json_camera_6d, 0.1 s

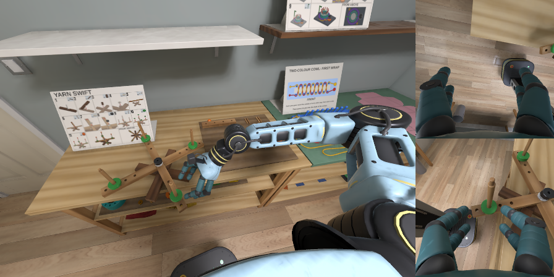R -61 153 457, -63 70 34, -39 -66 64, 53, tips 19 -35 131, 19 35 131, -19 35 131, -19 -35 131. L -612 136 296, 0 69 72, 94 -24 23, 112, tips 19 66 131, 19 -66 131, -19 -66 131, -19 66 131. Base. Head -19 46. Camera 592, 0 -69 -73
{"right": {"position": [-0.061, 0.153, 0.457], "rotation": [-0.670, -0.269, -0.692, -0.393, -0.663, 0.637], "gripper": 0.053, "thumb": [0.019, -0.035, 0.131], "index": [0.019, 0.035, 0.131], "middle": [-0.019, 0.035, 0.131], "ring": [-0.019, -0.035, 0.131]}, "left": {"position": [-0.612, 0.136, 0.296], "rotation": [-0.332, -0.683, 0.650, 0.943, -0.241, 0.228], "gripper": 0.112, "thumb": [0.019, 0.066, 0.131], "index": [0.019, -0.066, 0.131], "middle": [-0.019, -0.066, 0.131], "ring": [-0.019, 0.066, 0.131]}, "base": [0.000, 0.000, 0.000], "head": [-0.338, 0.811]}

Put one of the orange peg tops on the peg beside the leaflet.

{"right": {"position": [-0.061, 0.160, 0.462], "rotation": [-0.670, -0.269, -0.692, -0.392, -0.663, 0.637], "gripper": 0.053, "thumb": [0.019, -0.035, 0.131], "index": [0.019, 0.034, 0.131], "middle": [-0.019, 0.036, 0.131], "ring": [-0.019, -0.035, 0.131]}, "left": {"position": [-0.612, 0.136, 0.296], "rotation": [-0.332, -0.683, 0.650, 0.943, -0.240, 0.229], "gripper": 0.112, "thumb": [0.019, 0.066, 0.131], "index": [0.019, -0.066, 0.131], "middle": [-0.019, -0.066, 0.131], "ring": [-0.019, 0.066, 0.131]}, "base": [0.000, 0.000, 0.000], "head": [-0.339, 0.811]}
